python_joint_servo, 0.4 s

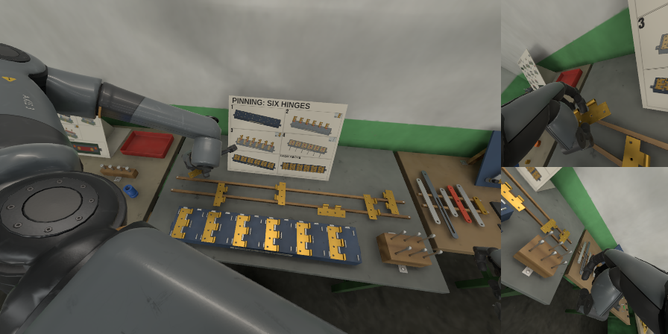R joints 88 126 -117 128 -130 30 -152, 401 -428 178, 6 -33 -94, 98 17 0, 6, tips 17 30 108, 25 62 109, 6 44 75, -13 41 66. L joints 69 88 -100 121 -133 79 -51, 402 371 101, -4 4 -100, -38 -93 -2, 10, tips 17 -27 108, 25 -63 109, 6 -45 63, -14 -43 57. Torso joints 779. Base. Head 26 54. Camera 116 32 675, 53 26 -81, 44 -90 0
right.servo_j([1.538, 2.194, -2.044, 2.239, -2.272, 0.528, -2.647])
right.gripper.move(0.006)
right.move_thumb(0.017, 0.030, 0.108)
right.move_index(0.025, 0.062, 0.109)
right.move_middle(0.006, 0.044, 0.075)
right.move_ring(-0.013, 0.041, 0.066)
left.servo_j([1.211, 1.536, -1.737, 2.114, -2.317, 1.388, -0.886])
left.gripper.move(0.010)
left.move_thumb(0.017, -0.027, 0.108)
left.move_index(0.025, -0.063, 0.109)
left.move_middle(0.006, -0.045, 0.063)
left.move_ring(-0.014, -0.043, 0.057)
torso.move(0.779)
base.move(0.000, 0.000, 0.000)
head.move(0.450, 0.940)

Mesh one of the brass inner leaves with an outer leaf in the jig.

right.move_index(0.026, 0.062, 0.110)
right.move_ring(-0.013, 0.041, 0.067)
left.servo_j([1.158, 1.466, -1.708, 2.187, -2.179, 1.585, -0.537])
left.gripper.move(0.000)
left.move_thumb(0.019, -0.033, 0.105)
left.move_index(0.024, -0.057, 0.107)
left.move_ring(-0.013, -0.043, 0.057)
